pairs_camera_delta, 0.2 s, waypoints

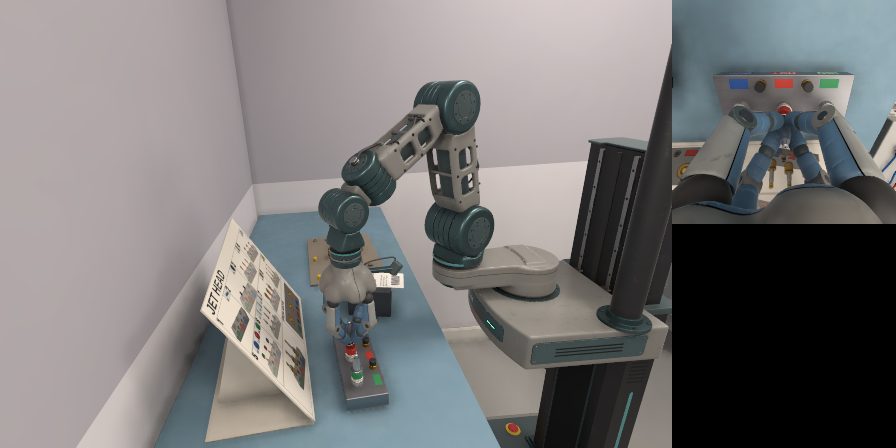R 28 219 751, 6 93 35, -61 31 -73, 9, tips 0 -13 157, 14 0 158, 0 14 158, -14 0 157. Base. Camera 568, -6 -93 -35

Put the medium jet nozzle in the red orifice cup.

position x=+1 y=+3 z=+2 grip=-9 thumb thumb_x=+0 thumb_y=+9 thumb_z=-5 index index_x=-12 index_y=+0 index_z=-6 middle middle_x=+1 middle_y=-14 middle_z=-7 ring ring_x=+10 ring_y=+0 ring_z=-5 | base forward=+0 left=+0 turn_left=+0.0
